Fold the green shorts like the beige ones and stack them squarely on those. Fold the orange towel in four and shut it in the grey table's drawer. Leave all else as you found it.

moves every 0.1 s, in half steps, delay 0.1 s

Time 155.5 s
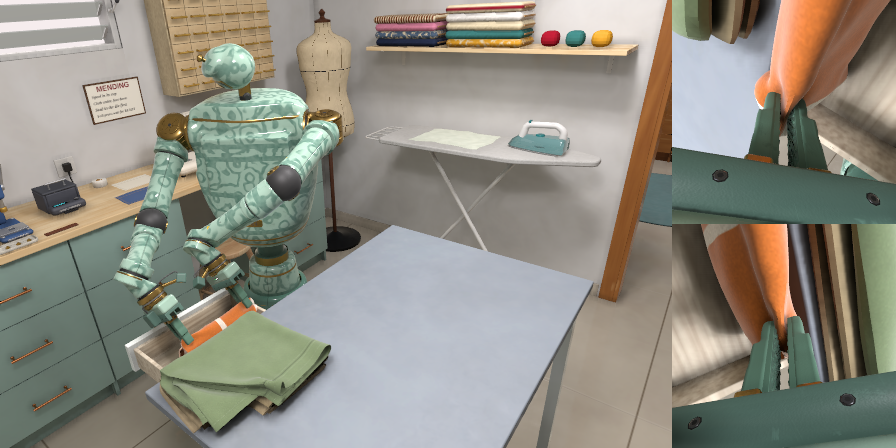C525 R396690478550585483568449447008e352641559 L425690516551585483432551553008e459606530

R469538526506500509500 L471542527505500510500
R466540528508500510500 L464542529507500512500
R464540529510500511500 L463540528509500513500
R468536527509500513500 L469536526509502513500
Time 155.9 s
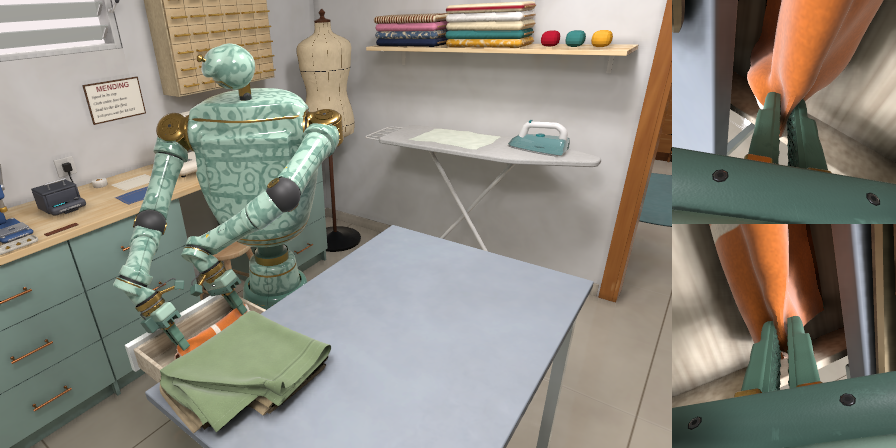C525 R389699484545589488571457444008e350643562 L419699521545589488429543555008e457615534

R473532523509500513500 L473532523509500513500
R474530522510500511500 L473530523509500513500
R473528520510500511500 L474530522509500513500
R476524518509500513500 L479524518508500510500
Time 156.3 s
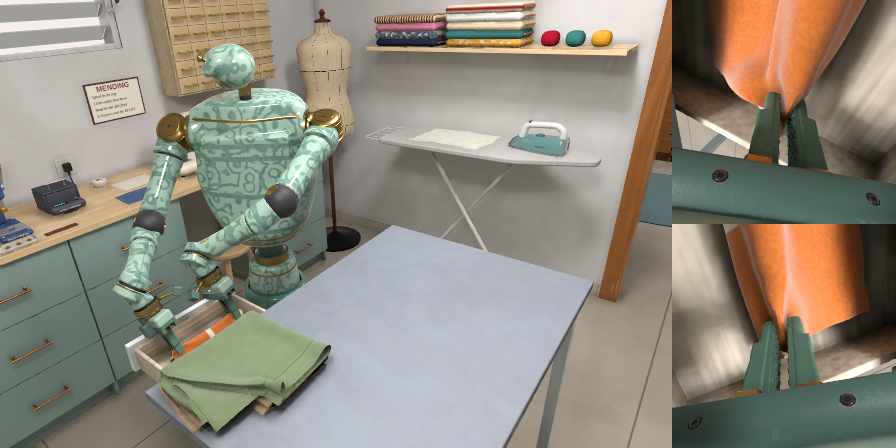C525 R384705488538592493574465442008e349644563 L413705526538592493426535557008e456619536

R482520517507500512500 L483520515506500509500
R484518514506500509500 L483518515506500509500
R485516512507500507500 L484516514506500509500
R490508508 L490510508
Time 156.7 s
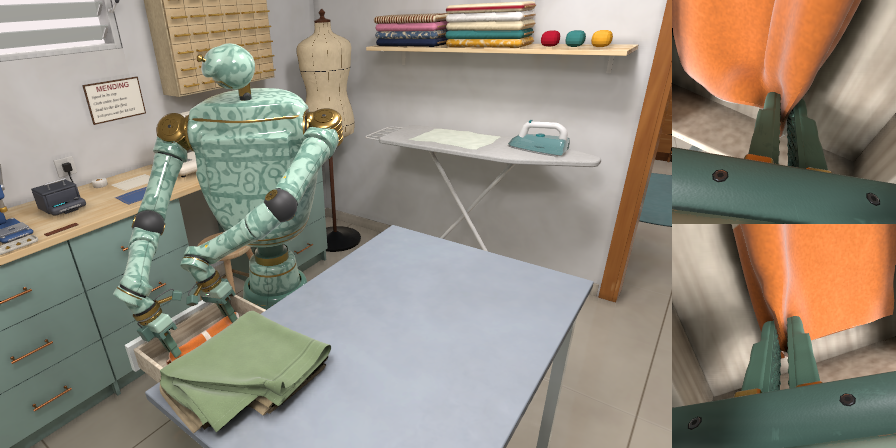C525 R379710492531595498576474440008e348644563 L409710529532595498424526559008e455623539

hold
hold
hold
L499498502501502503500
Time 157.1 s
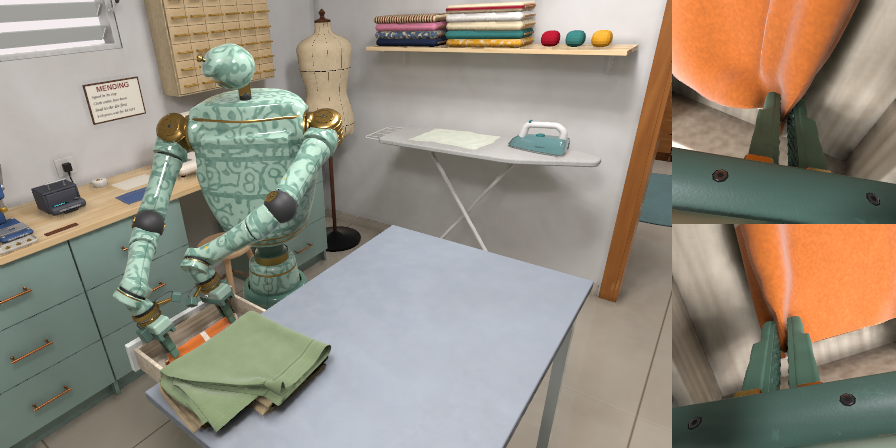C525 R378711492530595499576476440008e348644563 L408711530530595499423525559008e455624540

R502498501498500499500 L499498502500502500500
R500488500492500490500 L499494502498500496500
R500478500482500479500 L499488502493500493500
R498472499478500474500 L499484502492500490500
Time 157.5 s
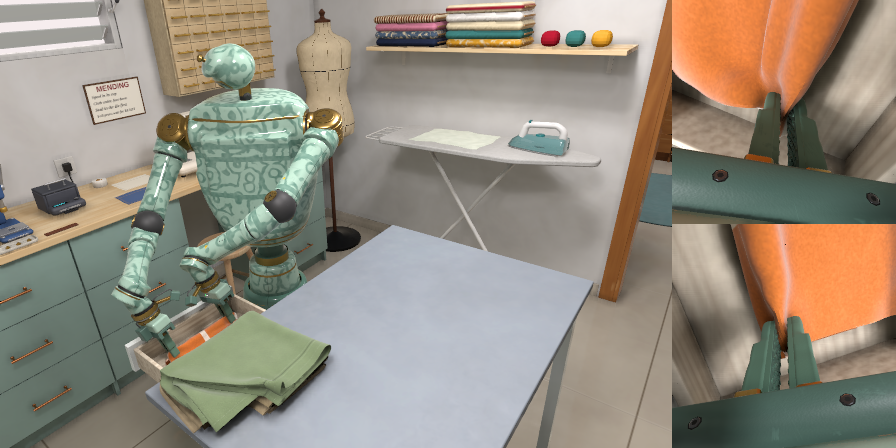C525 R378709492537593493574466442008e345646566 L408710530532595496425528559008e453623540

R500472500478500472500e477524547 L499484502492500490500e481500511
R499474502478500472500 L499486502491500487500e481506514
R496476502478500472500 L498490503491500487500e479508518
R493474503476500470500 L498490503491500487500e479506518
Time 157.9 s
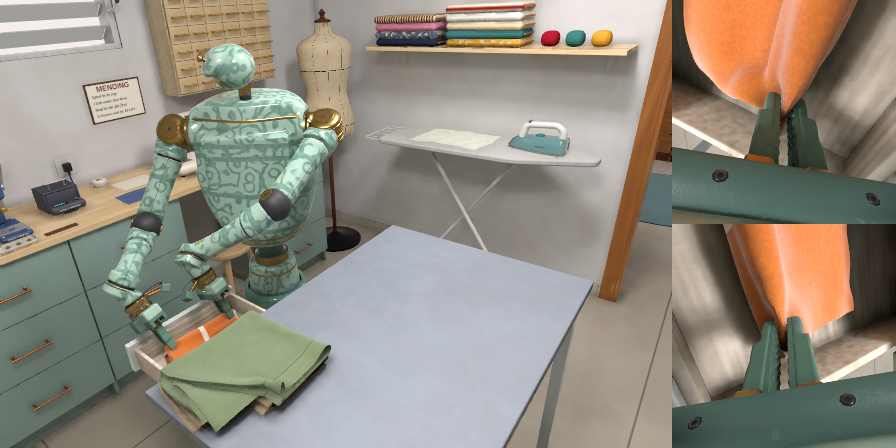C525 R378704493554582480565444449008e340651575 L407707530540591491427538557008e449623542

R495474504478500472500 L498488503490500489500e482504517
R496484502486502484500 Le489506510
R500494500494502494500
hold
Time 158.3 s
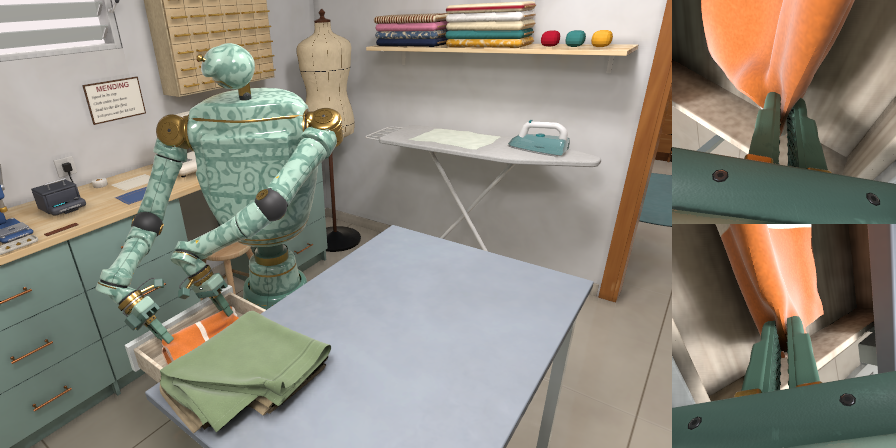C525 R377700493564571472557431455008e339653581 L407706531544589488429543556008e447624544

L501498498499500497500
hold
R501498503498500499500 L501500503498500499500
L502500501
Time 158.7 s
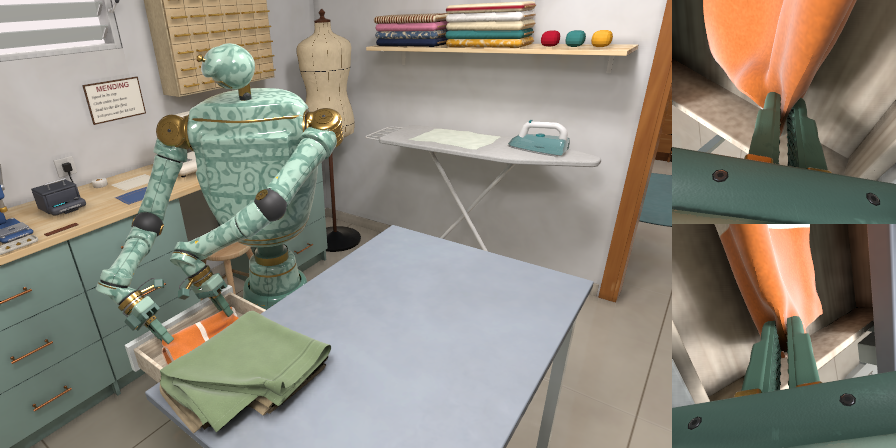C525 R377700493564571471557431455008e339653581 L407706531545588487429544556008e447624545

R500500500
L500498500
hold
hold
R498508503507500507500 L498506503502500504500
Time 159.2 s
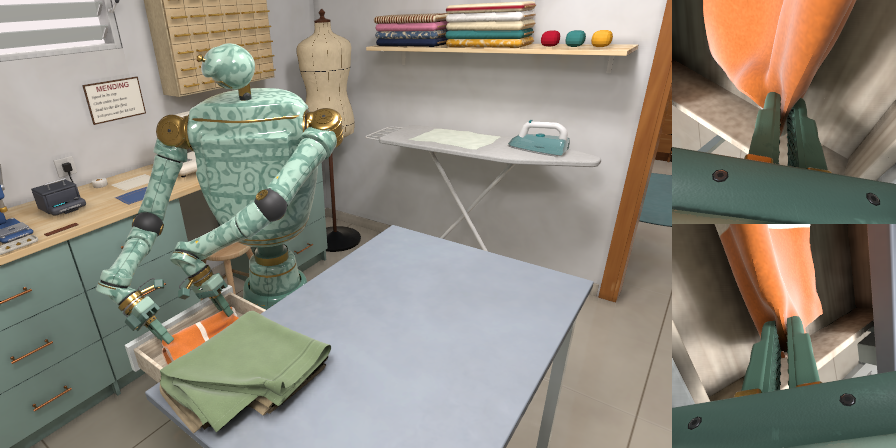C525 R377700493564571471557431455008e339653581 L407706531545588487429544555008e447624545

R494520506514500516500 L494512506506500509500
R491524506516500522500 L493514507508500510500
R493524507516500522500 L493514507510500511500
R492522509516498522500 L493514507508500510500
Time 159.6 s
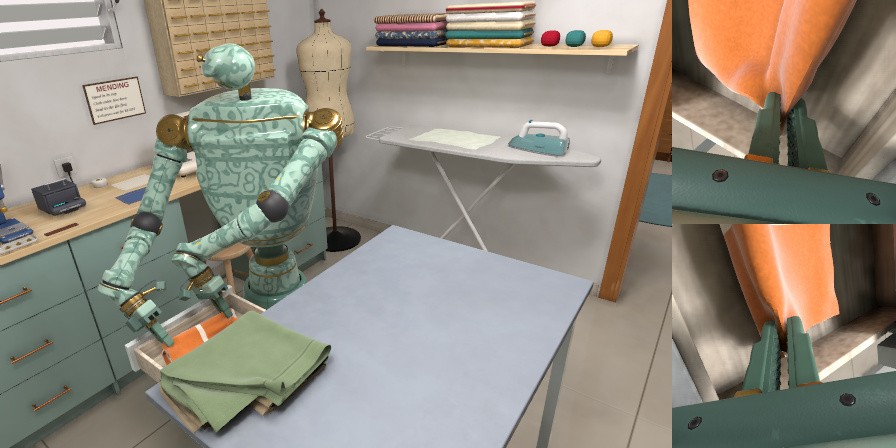C525 R376704494557579477563440450008e339651578 L406708531540591490427538557008e448625544

R492522509518500521500 L493514507508500510500
R491522506518500521500 L493514507508500510500
R493520507516500520500 L493512507506500509500
R495510504510500514500 L495508504503500507500
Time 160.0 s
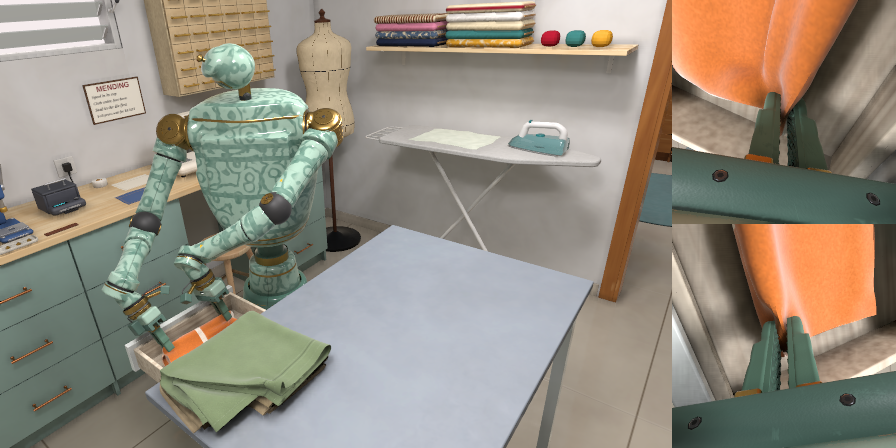C525 R374710495543590489572459444007e341649572 L404711533533594497425529559008e450627545

R499502502
hold
L499500502502500501500
hold
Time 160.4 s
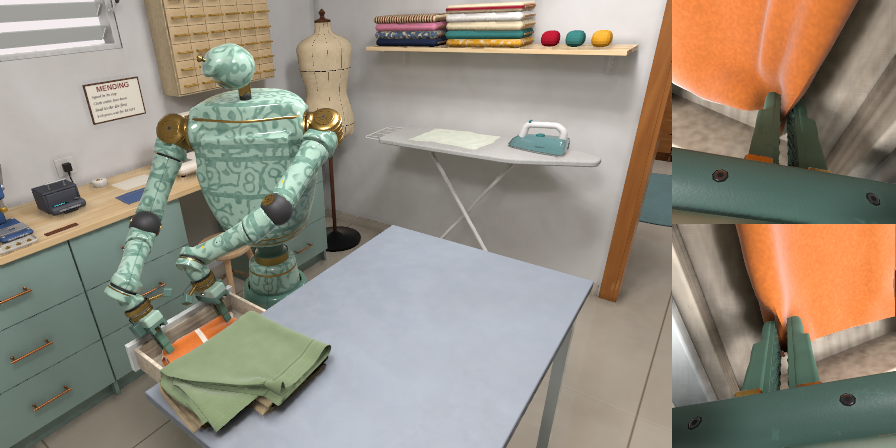C525 R374710496539592491573463442007e342648571 L404712533532595497424527559008e451628544

hold
R499500502502500501522 L502498501502500501522
hold
L500500500
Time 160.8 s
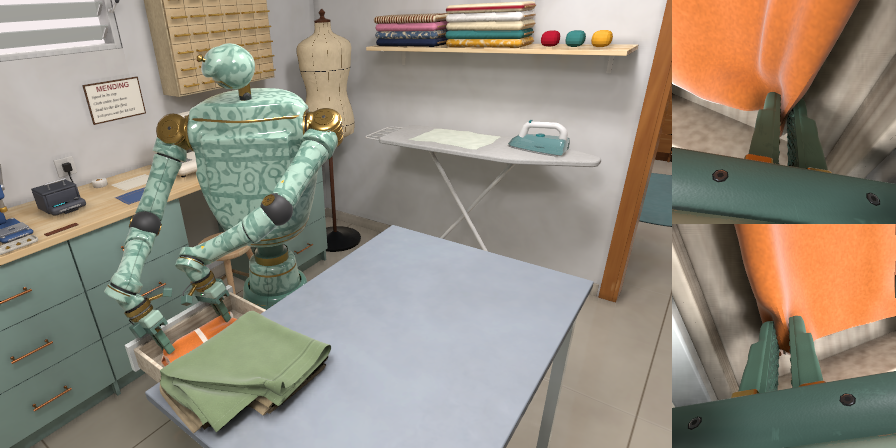C525 R374711496539592492573464442025e342648571 L404712533531595498424526560020e451628544

hold
R502496501 L499498502
R498486503 L498484503501500503500
R493474507501500503504 L494472506501500503504
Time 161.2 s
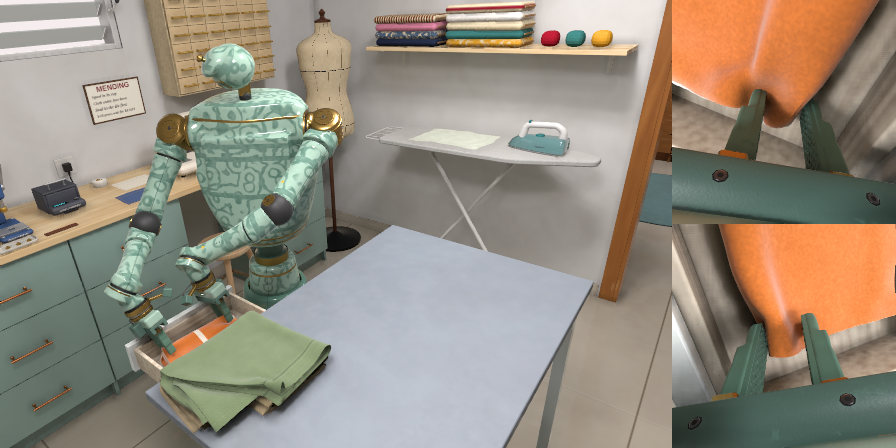C525 R374710496539592492573464442029e342648571 L403712533531595498424526560030e451628544

R490466508 L493466507502500504500
R490462508502498501500 L491464506504500505500
R495452504504498505500 L499452502506500506500
R500442500506500509500 L506438494507500507500
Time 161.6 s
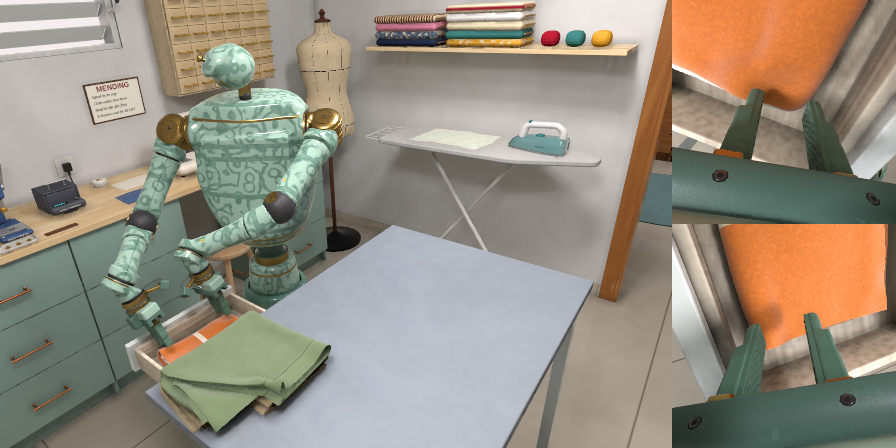C525 R372703498537593493574466442033e337647572 L402704535527596500423522560034e455623539

R503438499508500510500 L510430492506500509500
R503440499507500507500 L509434494506500509500
R501462498505500503500 L507458497
hold
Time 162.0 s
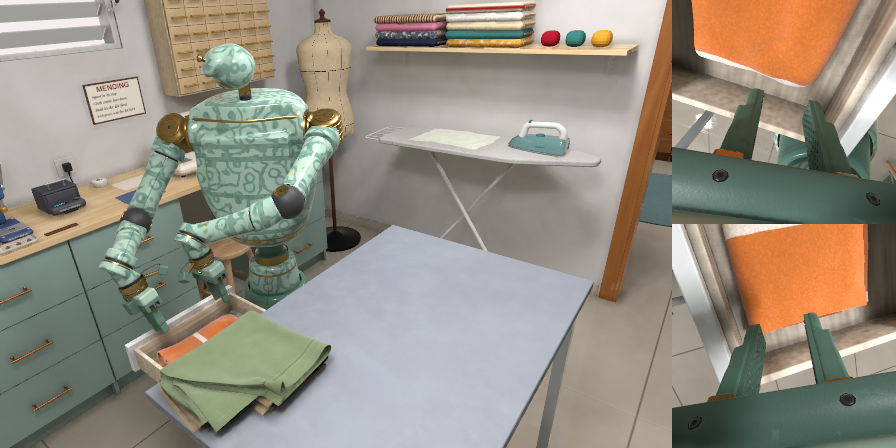C525 R372692497532595497576473441033e335644569 L403692533522598504422515561034e461617533

R500498500
hold
hold
hold
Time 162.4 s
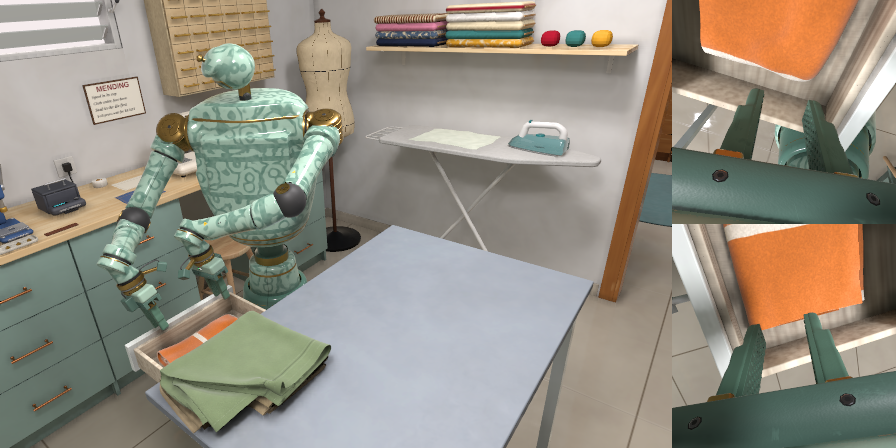C525 R372690497531595498576474440033e335643568 L404690533522598505422514561034e462616533

R501498503
hold
hold
hold
R489492521491502492500 L526476500498500503505
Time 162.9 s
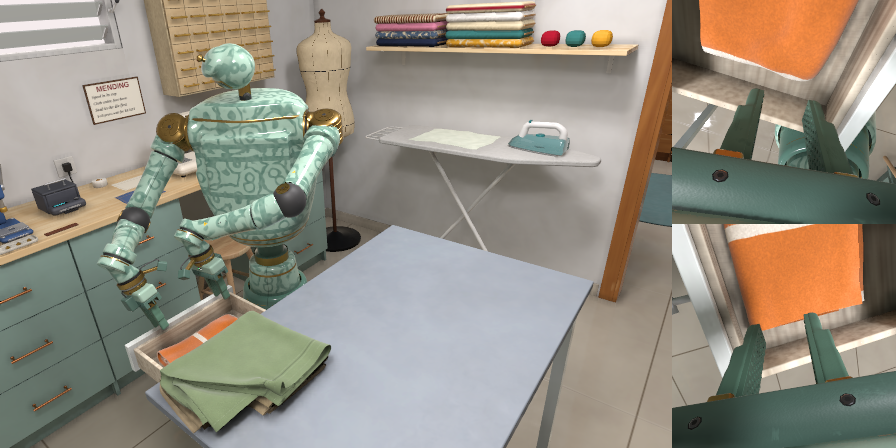C525 R372690497531595498576474440033e335643568 L404690533522597505422514561034e462616533

R477484543480504483500 L550454499495500504511
R472480555474504478500e450530601 L562444499494500506500
R472480555475504477500 L564444501494502506505
R471480553475504477500 L565444499492502505500
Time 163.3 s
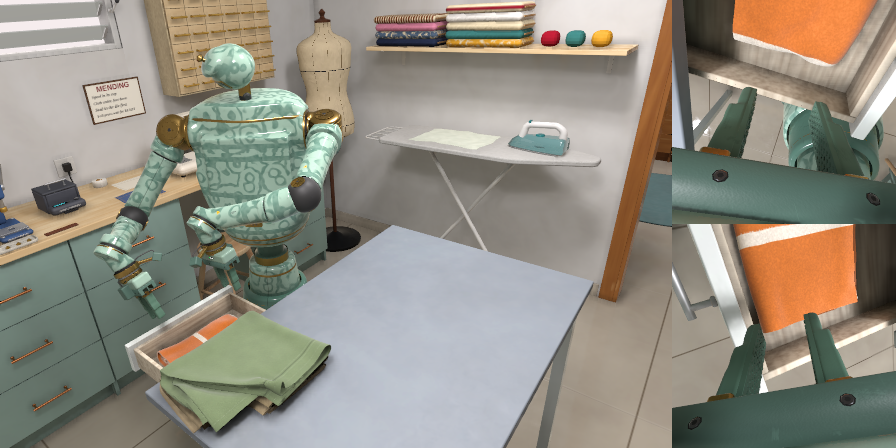C525 R367686507544588482569454444033e325648587 L416680533517598500422514561050e477609526

R471484553475504477500 L565446499492502505507
R476506560476504478500 L569454504495500504500
R481528564478504479500 L574462507496500502506
R482540565477504480500e526520612 L577468509496500502500
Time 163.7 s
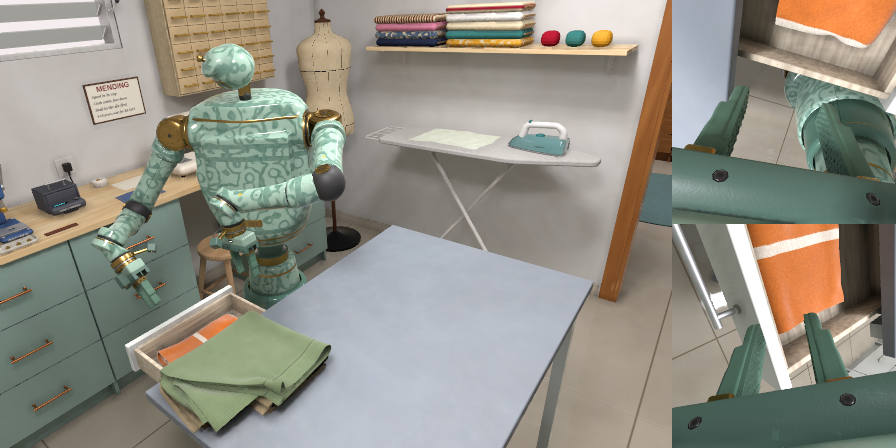C525 R362687520557575466558434452033e322651610 L430670533514599495422514561063e493600524

R482542565477504480500e539518606 L577468509496502502507
R484542566477506480500 L577468509496502502500
R486542562479506482500 L576468511496500502505
R495546544484504485500 L570476514
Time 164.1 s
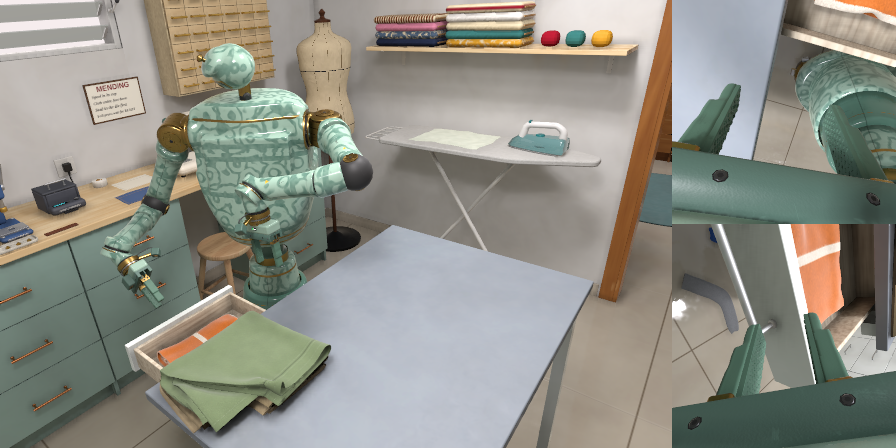C525 R359695531565561454547421461033e328654626 L444664535511599492422514561075e507596526

R508550521486502489500 L562484514500500500505
R513552509488502490500 L558488513
R512548508488502490500 L552490515
R508528505493502493500 L533492512
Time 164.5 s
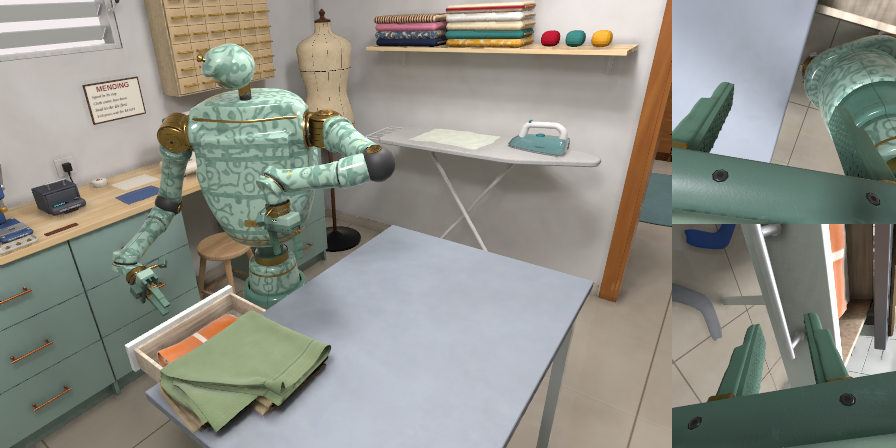C525 R360707536569548446538412470033e339657633 L459660538510599491422513561080e524592533

hold
R500500500
hold
R503500499
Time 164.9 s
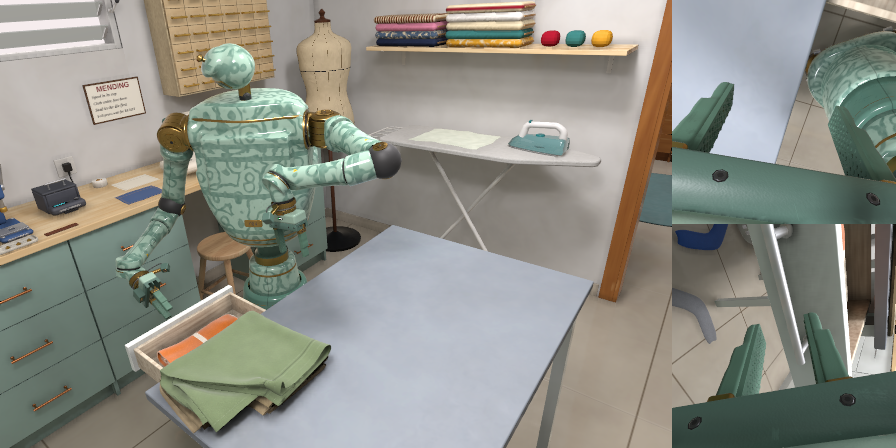C525 R360708536570547445537412471033e340658633 L460660538511599492422514561080e525592533

R512504493 L502500501
R520510484
R524512482
R524514482
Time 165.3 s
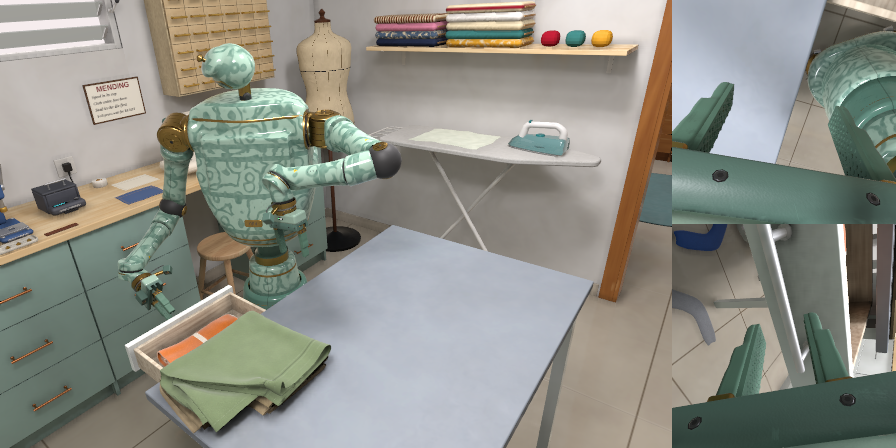C525 R364710534570547446537412471033e342659630 L460660538511599492422514561080e525592533

R524512482
R522512484
R514506490
R505502496
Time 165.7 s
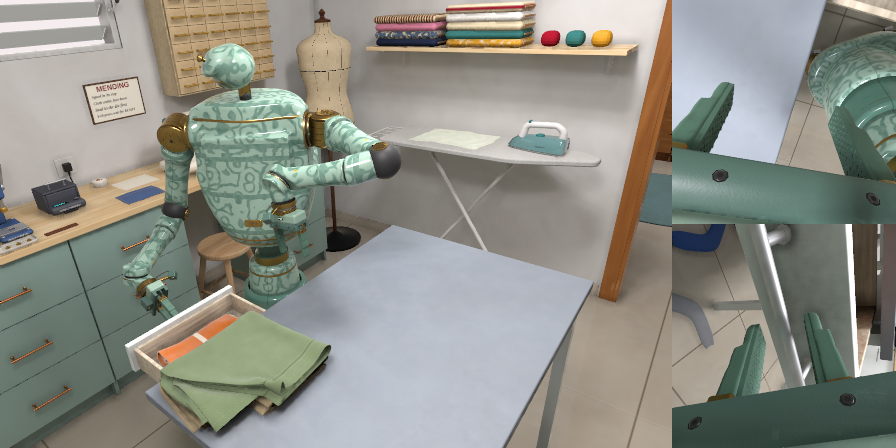C525 R368712531570547446537412471033e345660627 L460660538511599492422514561080e525592533

hold
R500500500500500500494
hold
R502498501500500500494
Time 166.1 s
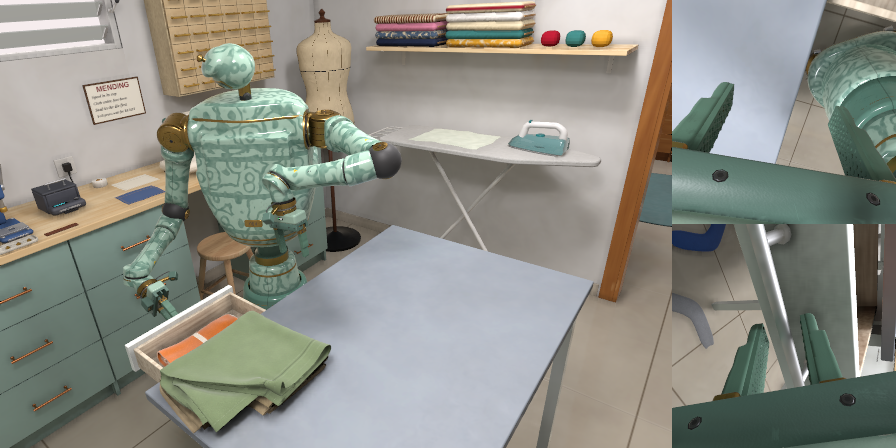C525 R368712530569547445537412471027e345661627 L460660538511599492422514561080e525592533

hold
R499500502500500500494
hold
R500500500500500500494
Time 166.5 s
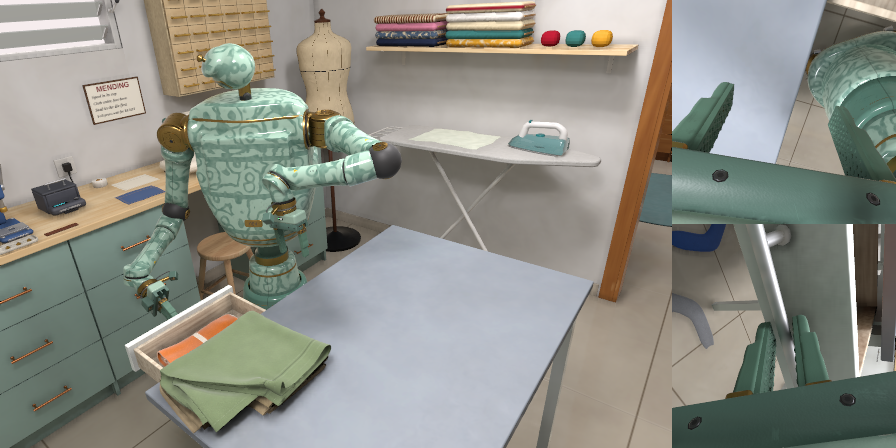C525 R368712530569547446537412471016e345661627 L460660538511599492422514561080e525592533

hold
R500500500500500500497
hold
R499500502500500500497
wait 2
R504500498
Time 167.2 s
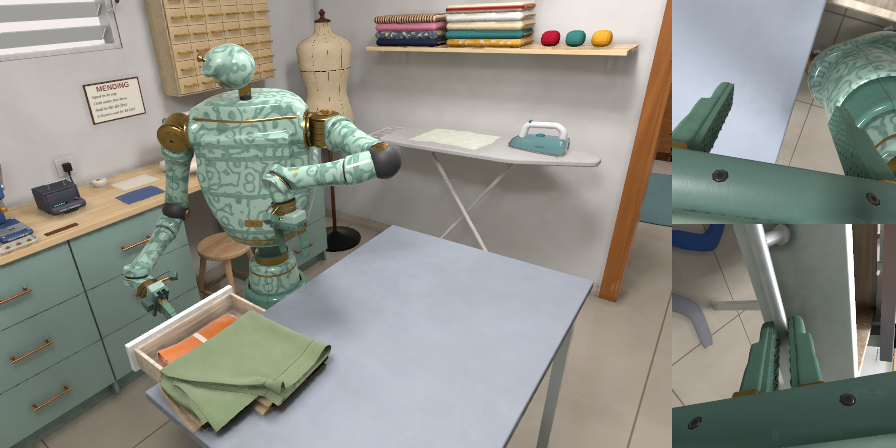C525 R368712530570547445537412471010e345661627 L460660538511599492422514561080e525592533

R508500495
R512500493
R514500490
R522500484
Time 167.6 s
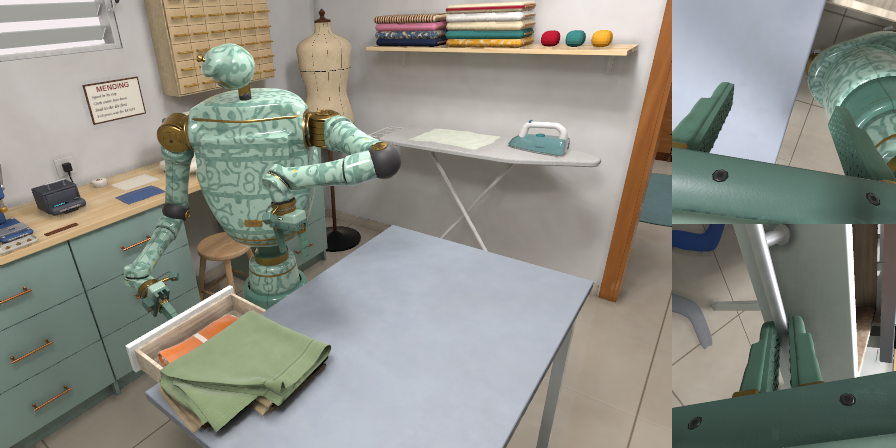C525 R370712529569547445537412471010e346661626 L460660538511599492422514561080e525592533

R528500478
R533500474
R533500474
R533502474
